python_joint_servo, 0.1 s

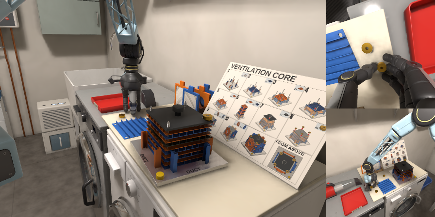R joints -2 44 19 101 -21 39 -20, 711 191 38, 0 0 -100, 61 79 0, 21, tips 0 -20 175, 30 14 176, 0 24 179, -30 15 176. Torso joints 529. Base. Camera 92 -519 402, 71 60 -36, 65 -76 3
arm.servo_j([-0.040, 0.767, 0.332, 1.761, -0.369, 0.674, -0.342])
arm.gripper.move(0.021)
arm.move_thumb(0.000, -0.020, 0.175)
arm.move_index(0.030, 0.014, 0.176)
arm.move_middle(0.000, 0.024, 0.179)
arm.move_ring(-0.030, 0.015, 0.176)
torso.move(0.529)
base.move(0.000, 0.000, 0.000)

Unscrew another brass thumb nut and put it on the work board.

arm.servo_j([-0.042, 0.775, 0.328, 1.761, -0.371, 0.666, -0.340])
arm.gripper.move(0.006)
arm.move_thumb(0.000, -0.013, 0.172)
arm.move_middle(0.000, 0.012, 0.175)
arm.move_ring(-0.030, 0.014, 0.176)
